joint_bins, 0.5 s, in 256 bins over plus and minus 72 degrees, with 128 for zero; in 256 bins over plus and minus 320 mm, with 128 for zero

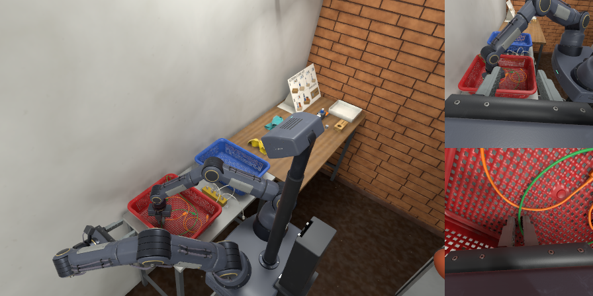R joints -34 84 -7 53 -12 55 -88, 537 129 818, 0 0 -100, -79 -61 0, 13. L joints 48 29 5 72 41 115 52, 402 384 1173, 4 -97 -26, -100 -3 -3, 60. Torso joints 572. Base. Camera -246 674 2157, 46 -60 -66, -76 -65 6

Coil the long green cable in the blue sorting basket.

128 128 128 128 128 128 128 0 128 128 128 128 128 128 128 139 128 128 128 128
